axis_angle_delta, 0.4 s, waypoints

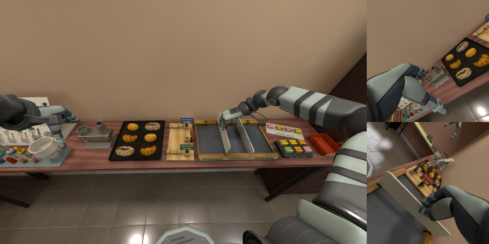R 510 -309 103, 6 10 -99, 25 96 12, 0, tips 13 32 104, 20 44 106, 5 45 105, -8 36 47. L 458 250 280, 0 1 -100, -100 0 0, 81, tips 13 10 103, 18 -89 104, 3 -89 105, -11 -90 102. Base. Camera 133 -19 582, 68 -16 -71, -23 -97 0

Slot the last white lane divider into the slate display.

right position: 0.1 0.2 -0.3; rotation: 0.79 -0.50 -0.36 1.4; gripper: 0.0; thumb: 0.1 0.8 -0.2; index: -0.1 -0.5 -0.2; middle: 0.0 -0.4 -0.2; ring: 0.0 0.0 0.0
left position: 0.0 0.0 0.0
